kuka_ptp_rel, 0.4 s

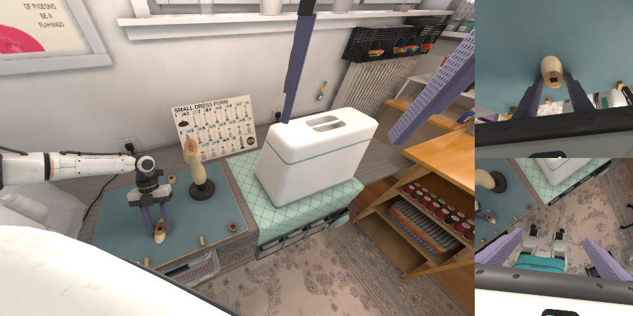R joints 140 15 -101 84 -42 98 -112, 370 -36 516, 0 0 -100, 0 -100 0, 128. L joints 58 73 -94 94 101 -76 45, 263 381 29, -43 -25 -87, 50 -87 0, 47. Torso joints 390. Base. Camera 146 29 632, 67 25 -70, 35 -94 0

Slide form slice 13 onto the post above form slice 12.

L: PTP_REL {A1 -0.09, A2 -0.03, A3 0.04, A4 -0.14, A5 0.12, A6 0.05, A7 0.07}
L: GRIP(36.9)
